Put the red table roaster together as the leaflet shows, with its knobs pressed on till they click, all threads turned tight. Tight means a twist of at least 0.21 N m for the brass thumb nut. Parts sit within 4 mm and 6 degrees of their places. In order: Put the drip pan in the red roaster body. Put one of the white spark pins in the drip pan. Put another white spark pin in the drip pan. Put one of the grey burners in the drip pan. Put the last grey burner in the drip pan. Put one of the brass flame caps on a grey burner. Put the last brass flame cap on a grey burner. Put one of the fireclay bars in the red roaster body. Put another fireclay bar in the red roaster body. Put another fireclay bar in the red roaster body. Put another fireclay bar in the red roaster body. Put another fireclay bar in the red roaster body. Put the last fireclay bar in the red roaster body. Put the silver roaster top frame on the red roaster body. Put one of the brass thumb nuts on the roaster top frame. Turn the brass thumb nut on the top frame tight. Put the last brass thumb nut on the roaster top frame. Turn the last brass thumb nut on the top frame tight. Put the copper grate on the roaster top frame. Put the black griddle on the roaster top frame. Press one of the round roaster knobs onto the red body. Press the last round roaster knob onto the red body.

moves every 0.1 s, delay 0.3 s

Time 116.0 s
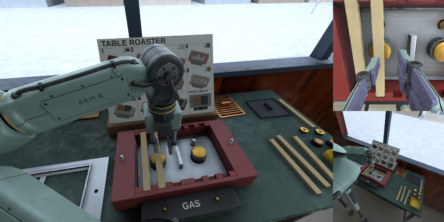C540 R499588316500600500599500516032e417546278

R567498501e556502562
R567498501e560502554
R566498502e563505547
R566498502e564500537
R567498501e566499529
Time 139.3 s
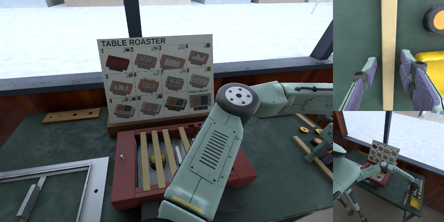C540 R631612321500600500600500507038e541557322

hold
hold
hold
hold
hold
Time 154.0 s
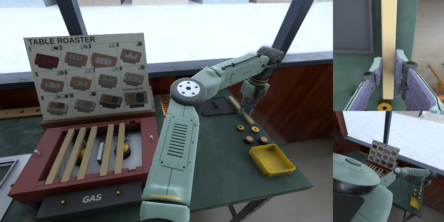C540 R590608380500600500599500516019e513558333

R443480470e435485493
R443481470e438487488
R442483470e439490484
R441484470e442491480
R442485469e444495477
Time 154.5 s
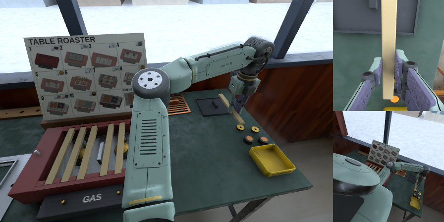C540 R569598369501600502599499516019e486551333

R441486469e444496472
R441488470e447498469
R441489470e448501465
R441491470e451504462
R441492471e454507459
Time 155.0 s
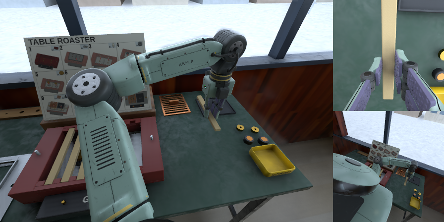C540 R538590353501600502599499516019e455547321

R440493470e455498448
R441493470e459496442
R441494470e464499439
R440496470e468500433
R444500472e475498432
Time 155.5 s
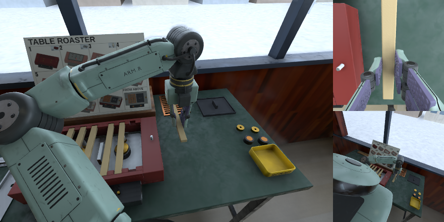C540 R506585338501600501599499516019e428548299

R450505474e482500437
R465512482e489506457
R480518490e495504473
R492513496e498500486
R497504499
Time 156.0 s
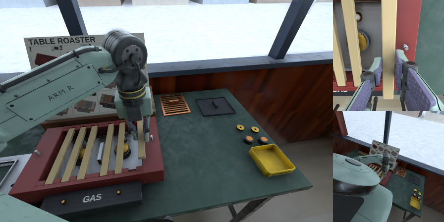C540 R477584323501600501599499516019e412549265

hold
hold
R500500500
R500502500
R500504500
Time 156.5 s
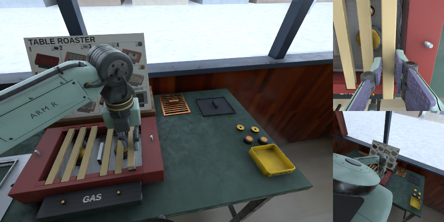C540 R471589320500600500599500516019e410550257

R500505500
R500505500
R500505500
R500504500
R500503500500499500500
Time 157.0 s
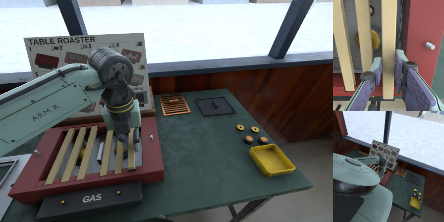C540 R471591320500600500599500516019e410551257

R500503500500498500500
R500502500500501500500
R500501500500504500500
R499501500500502500500
R500501500500500500500e501497498
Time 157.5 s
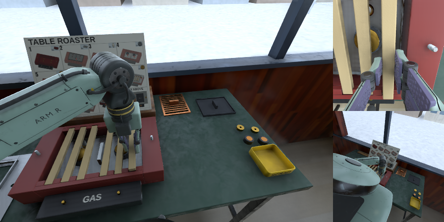C540 R471593321500600500598500517019e409552258

R500502500
R500503500
R500504500
R500504500
R500504500
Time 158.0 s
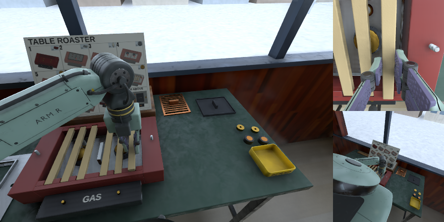C540 R471594320500600500599500515019e409552257

R500504500500499500500
hold
hold
R500502500499500500510
R500502500499500500508
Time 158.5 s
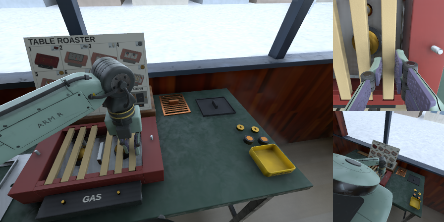C540 R471596321500600500599500516019e409553257

hold
hold
hold
R500500500
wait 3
R500490500
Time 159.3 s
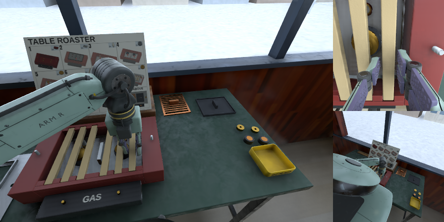C540 R471596321500600500599500516027e409553258

R499479500e503489499
R495471499500497500500e504485495
R487469497500491500513e504485488
R469476493500479500500e501490471
R451487490500467500500e501494456
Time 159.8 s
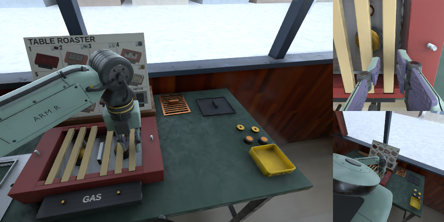C540 R471590320500600500599500516027e410551258

R440495488500460500500e502498450
R439500488500459500500e505499455
R439501488500459501500e507497460
R437502487499458501500e508496465
R438502487500459501500e508496472
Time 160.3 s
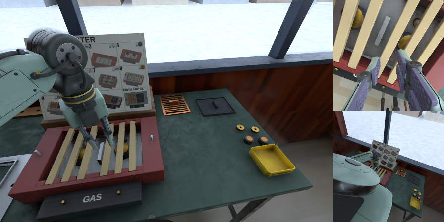C540 R449582316501600500578499563028e411547241

R439502487500459501500e508495477
R437502487500458501500e508493483
R437502488500458501500e506494489
R437502488500458501500e505493495
R437502488500458501500e503493500
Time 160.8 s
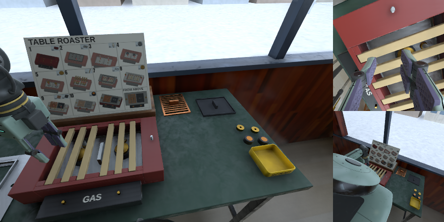C540 R416583309501600500512500599040e414545223

R438501488500459501500e500496505
R437501488500458501500e495503510
R439502489500459501500e494504514
R439503489500459501500e494502519
R439503489499459501500e494501525
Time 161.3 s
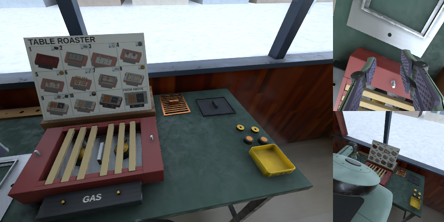C540 R382583303501600500439500579040e416542221

R438504488499459501500e492503531
R441510489499461502500e491509534
R445518490500463502500e491513535
R464524495500476502500
R482524499500488502500
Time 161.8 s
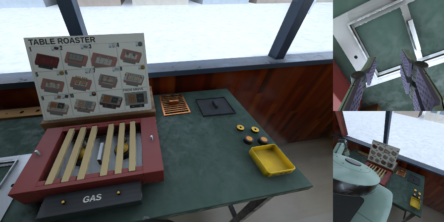C540 R350585296501600500401501515040e412544233

R493516501
hold
R500501501
hold
R500502500
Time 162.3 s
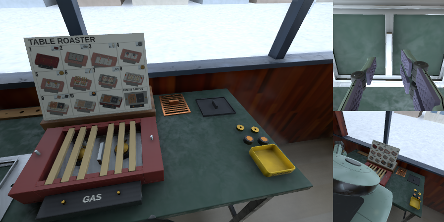C540 R336594294500600501401500484040e409551243

R500510499
R499520499
R499529499
R500532499
R500527500
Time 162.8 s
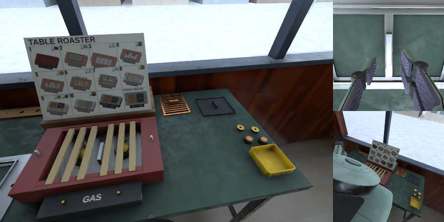C540 R336597294499600500401500485040e409552242

R500519499e498506497
R500509500
hold
R500500500
R500500500500500500460
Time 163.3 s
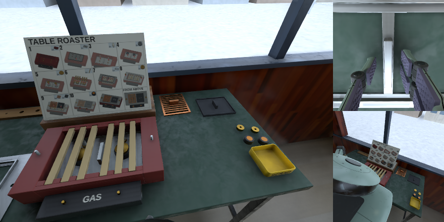C540 R336610293500600500401500484040e407558238

R500500500
hold
hold
hold
hold
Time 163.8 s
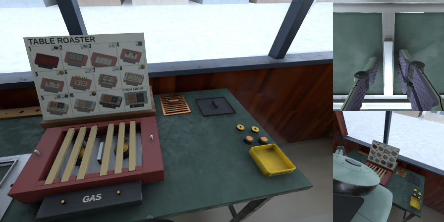C540 R336610293500600500401500485029e408558238

hold
hold
hold
hold
hold
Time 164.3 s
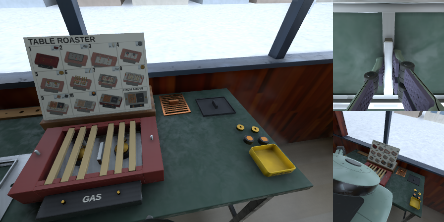C540 R336610293500600500401500484012e408558238

hold
R500489500
R500475500
R501455500500500500500
R505442501e505473514
R520445506e509469500
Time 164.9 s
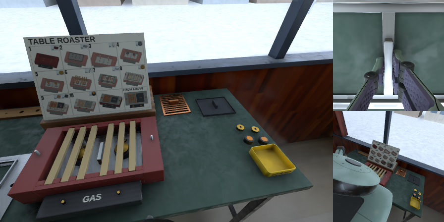C540 R336610293500600500401500484012e408557238

R537457511e511473482
R551473514e511480472
R560485517e507493472
R564493518e505499475
R564495518e506496480
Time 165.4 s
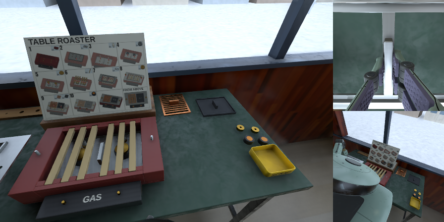C540 R344586296499600500401499484012e411545238

R564497518e503500487
R564498518e499506493
R565498519e499503498
R565497518e501496502
R566497519e500496507
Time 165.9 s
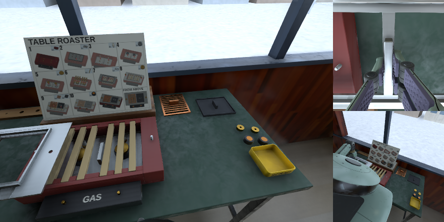C540 R377581305498600500401499484012e415542225

R565498519e495503513
R566498519
R565498518
R562499518e496498527
R555500516e494504530
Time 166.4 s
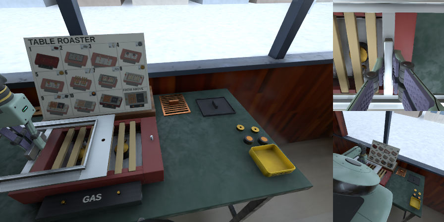C540 R411581314499600500401499484012e414542227

R539504512e495505523
R522507506e498503512
R510505503e499502505
R503501501500500499500e499502501
Re500500501
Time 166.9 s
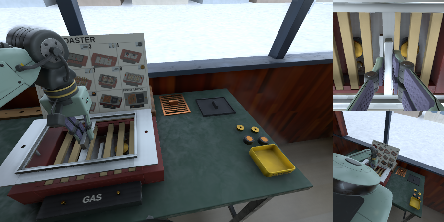C540 R440582322499600500401499484012e413542239

hold
hold
R500500500
R500502500
R500503500
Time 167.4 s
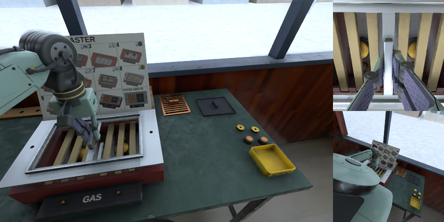C540 R443584323500600500401500484012e412543241

R500503500
R500502500
R500502500
R500503500
R500504499
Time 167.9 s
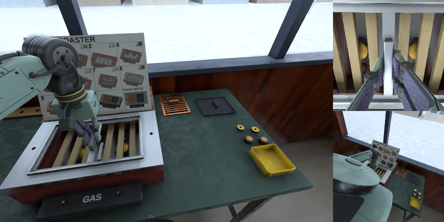C540 R443586323500600500401500484012e412543241

R500503499
R500503500
R500503500
R501503500
R500503500
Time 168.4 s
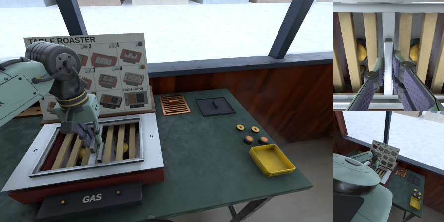C540 R443589323500600500401500484012e411545240

R500502500
R500503500e500499498
R500503500
hold
hold
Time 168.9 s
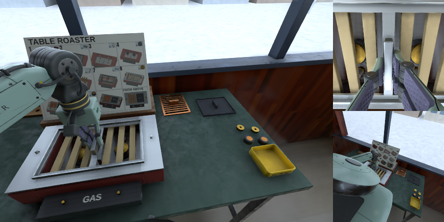C540 R443591323500600500401500484012e411546240

R500501500499500500516
hold
hold
hold
hold
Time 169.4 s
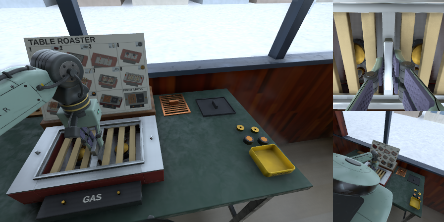C540 R443592323500600500401500484015e411546240

hold
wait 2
R500489499
R502478500
R509472501500499500500
R519473503500498500522
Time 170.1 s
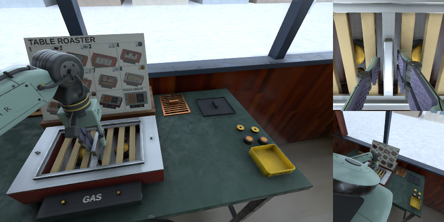C540 R443592323500600499401500484028e411546240

R535481506500496500500e504489520
R547489508500495500500e501498533
R543496508500495500500e501499531
R537499507500496499500e505493524
R542502508500495499500e507491529
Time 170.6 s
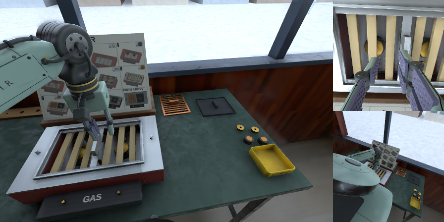C540 R454580325500600500402500480036e413540246

R553504511500494499500e509495543
R561506514500494500500e512502557
R563508515500493500500e518502561
R562509516500493499500e523504561
R563509518501493499500e529508563
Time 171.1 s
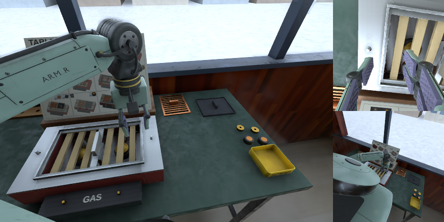C540 R479580330500600500404500471050e416537264

R562511519501493499500e534507559
R563512519500493499500e540509558
R562512518500493499500e543509552
R562513519501493499500
R563512519501493499500e551510543
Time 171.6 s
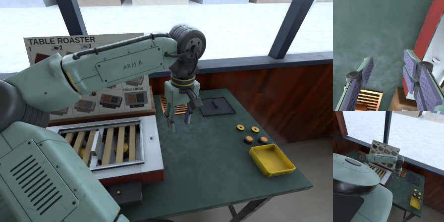C540 R513585338499600500409499458050e431539297

R561511519501493499500e552514539
R562513520501493499500e555511533
R560513520501493499500e556503524
R562512519501493499500e558504520
R558511519501494499500e557505515
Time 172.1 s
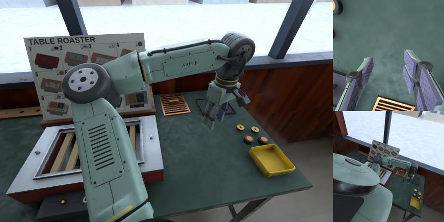C540 R546591348500600499415499447050e458544321

R547510516501495500500e546505509
R534508512501496499500e534505506
R518504507
R505501503501499499500
hold
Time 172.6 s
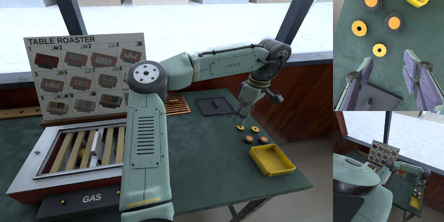C540 R575597356499600499422499438050e488546331

R499500501
R500503501
R500514501
R499525500
R499528500
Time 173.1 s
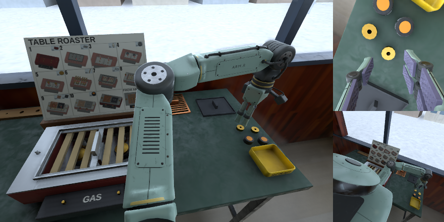C540 R578598357500600500423500437050e492547332

R500525500501500500500e496508502
R500513500
R499504500
hold
R500500500500500500466
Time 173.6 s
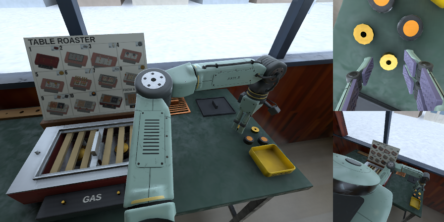C540 R578610357500600500423500437050e491552333

hold
hold
hold
hold
hold
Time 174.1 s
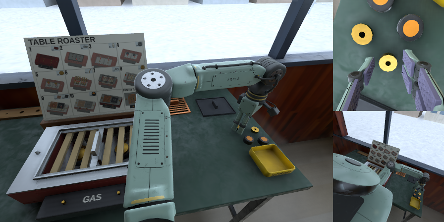C540 R578610357500600501423500437042e491552333

hold
hold
hold
hold
hold
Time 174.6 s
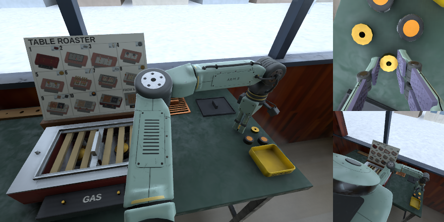C540 R578610357500600501423500437027e491552333

hold
R500489501
R499478500
R491472497500498500500
R480473494500494500500
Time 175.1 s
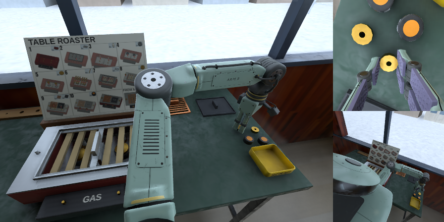C540 R578610357500600500423500437027e491552333

R462476489499489500500e464482489
R448480484499485500500e449485485
R439484482499482500500e442500485
R437487482499481501500
R436489482499481501500
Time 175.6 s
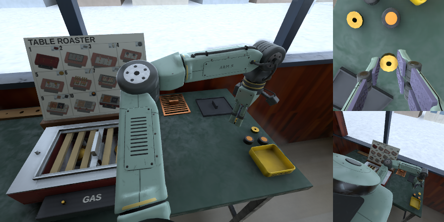C540 R566596354500600501430501428027e482546330

R439488481499482501500
R439488481499482501500
R437488481499481501500e449495458
R438489481499482500500e452497454
R438488482499482500500e456493447
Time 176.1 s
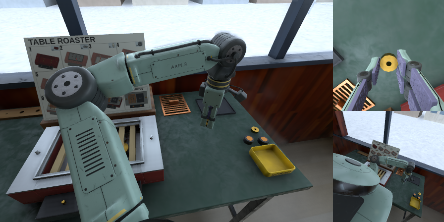C540 R533589344500600501458501409027e451544318

R437489482499481501500e461492443
R436489482499481501500e465498443
R438490483499482500500e470506446
R436491483499482500500e473509445
R435492484499481501500e480504443
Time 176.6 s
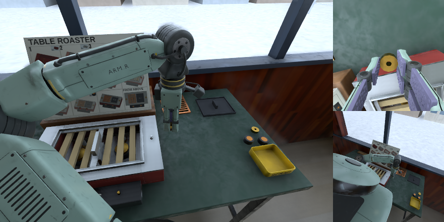C540 R500583335500600501491501400027e426541292

R436493485499481501500e486501443
R436495486499481501500e492497443
R436495486500482500500e498493444
R434496486500481500500e500496450
R435496487500481501500e500503461
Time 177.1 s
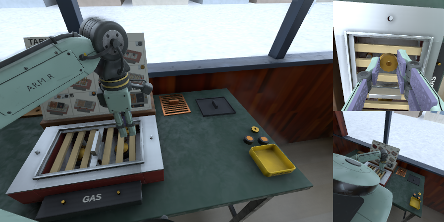C540 R466579327501600500525500403027e413544261

R435497487500482501500e501505469
R434497487500481501500e501506473
R434497487500481501500e502503479
R437499488500482501500e502502485
R439503488499483501500e501504488
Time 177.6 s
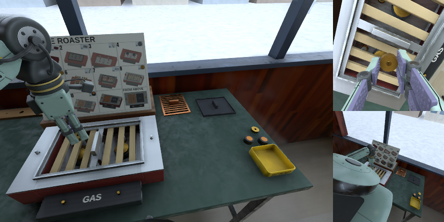C540 R431577319501600500556500417027e412544237

R444508488500484501500e500505491
R462515493500489501500e502500492
R478520496500493501500e503496492
R491514499e503495495
hold
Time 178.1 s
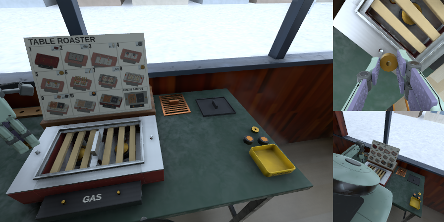C540 R401578313500600500579500438027e412547229

hold
hold
R501501501
R502502503
R503503505
R503502505
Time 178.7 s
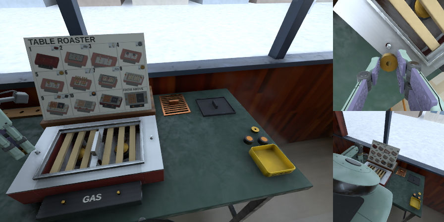C540 R397583312500600500581500441027e413545227

R503502504
R503502504
R503502504
R503502504
R502503503
